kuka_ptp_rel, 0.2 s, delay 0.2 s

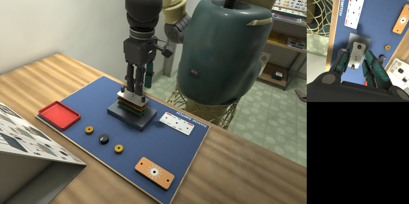R joints 156 10 39 112 -26 -58 127, 596 21 958, 0 1 -100, 98 20 0, 38. Torso joints 409. Camera 927 346 1291, -59 -47 -65, -68 73 10

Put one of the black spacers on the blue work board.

PTP_REL {A1 -0.62, A2 -0.43, A3 -0.49, A4 0.61, A5 -0.18, A6 1.44, A7 0.04}
GRIP(22.4)
